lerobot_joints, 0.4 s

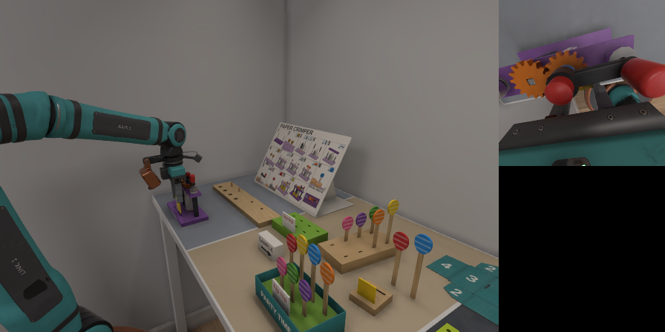R joints -12 -17 124 0 73 -149, 465 82 880, 0 0 -100, -34 -94 0, 39. Base. Camera -48 -721 1281, 71 63 -31, 66 -75 -4
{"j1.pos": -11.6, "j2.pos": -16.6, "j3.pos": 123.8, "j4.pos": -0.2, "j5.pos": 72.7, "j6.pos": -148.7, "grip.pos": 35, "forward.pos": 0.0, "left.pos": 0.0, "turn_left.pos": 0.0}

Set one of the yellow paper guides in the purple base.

{"j1.pos": -11.2, "j2.pos": -16.2, "j3.pos": 124.4, "j4.pos": 0.1, "j5.pos": 72.2, "j6.pos": -149.0, "grip.pos": 28, "forward.pos": 0.0, "left.pos": 0.0, "turn_left.pos": 0.0}
